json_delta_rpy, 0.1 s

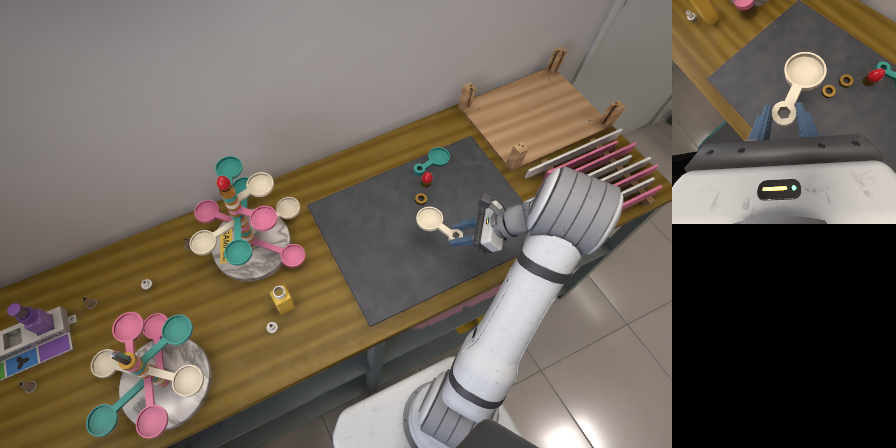R 415 -251 160, 44 49 -75, 75 -66 1, 33. Base. Camera 33 199 1193, 46 -17 -87, -42 -91 -5

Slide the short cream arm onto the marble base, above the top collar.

{"arm": {"position": {"x": 1.9, "y": 23.3, "z": 6.9}, "rotation": {"roll": -0.1, "pitch": 0.0, "yaw": 1.0}, "grip": 0.26}}
